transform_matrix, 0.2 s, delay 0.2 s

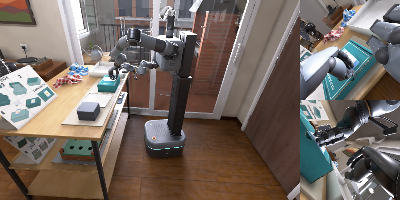R 461 -148 125, 62 -60 -51, 66 3 75, 20, tips 17 29 123, 25 65 125, 6 65 125, -14 65 121. L 522 -44 92, -11 2 -99, -90 43 11, 5, tips 17 -36 123, 24 -57 124, 6 -57 125, -14 -58 121. Base. Camera 421 1329 679, -15 -84 -52, -99 15 4
right matrix: 0.432 0.658 0.616 0.461 0.802 0.032 -0.597 -0.148 -0.413 0.752 -0.514 0.125; gripper: 0.020; thumb: 0.017 0.029 0.123; index: 0.025 0.065 0.125; middle: 0.006 0.065 0.125; ring: -0.014 0.065 0.121
left matrix: -0.432 -0.895 -0.105 0.522 -0.901 0.433 0.023 -0.044 0.025 0.105 -0.994 0.092; gripper: 0.005; thumb: 0.017 -0.036 0.123; index: 0.024 -0.057 0.124; middle: 0.006 -0.057 0.125; ring: -0.014 -0.058 0.121
base: 0.000 0.000 0.000

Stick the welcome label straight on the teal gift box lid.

right matrix: 0.433 0.659 0.615 0.462 0.801 0.031 -0.597 -0.151 -0.413 0.752 -0.514 0.127; gripper: 0.028; thumb: 0.017 0.023 0.123; index: 0.026 0.071 0.125; middle: 0.006 0.071 0.125; ring: -0.015 0.071 0.121
left matrix: -0.433 -0.895 -0.109 0.522 -0.901 0.433 0.024 -0.044 0.025 0.108 -0.994 0.095; gripper: 0.015; thumb: 0.017 -0.030 0.124; index: 0.025 -0.066 0.125; middle: 0.006 -0.065 0.126; ring: -0.014 -0.063 0.121
